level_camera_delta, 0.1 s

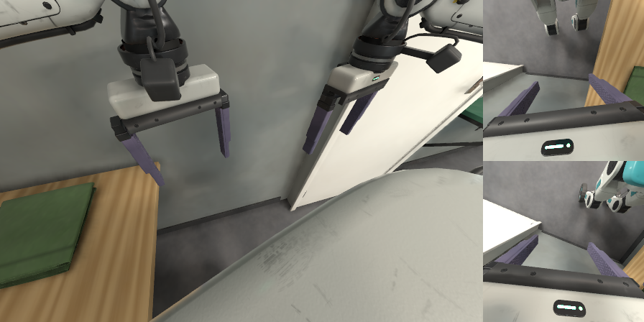R 219 267 309, 0 100 0, -86 0 -51, 128. L -96 250 211, 0 100 0, -86 0 -52, 128. Base. Head -31 49. Camera 1330, 0 76 65, 100 0 0

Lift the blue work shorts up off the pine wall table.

R500500500 L500500500 B500500547
